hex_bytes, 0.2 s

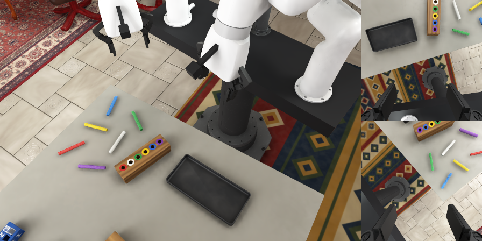R -178 554 654, 10 96 -24, -96 4 -27, 89. L 59 540 483, -17 98 -12, -63 -2 77, 89. Camera 747, -5 82 57, 100 6 0

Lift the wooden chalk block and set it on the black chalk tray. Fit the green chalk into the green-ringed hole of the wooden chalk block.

8A08E69D484B96C70700093D8C69C781595C808000
